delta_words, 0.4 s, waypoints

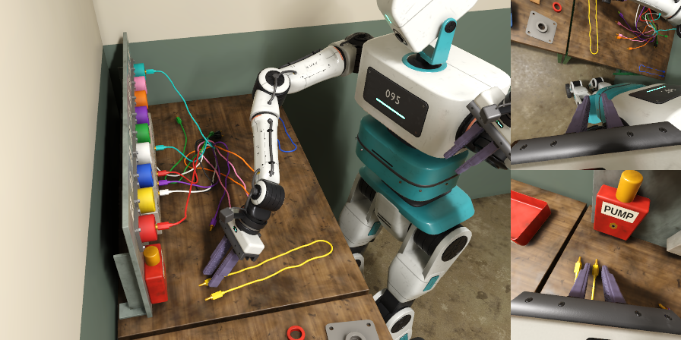R -107 927 680, -52 82 -24, -42 0 91, 28. L 421 614 742, -23 91 34, -48 -41 78, 28. Base. Camera 953, 0 65 76, 100 0 0

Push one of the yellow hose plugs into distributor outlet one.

R down 9 near 1 tipaway 0 L right 0 open 1 B500500500
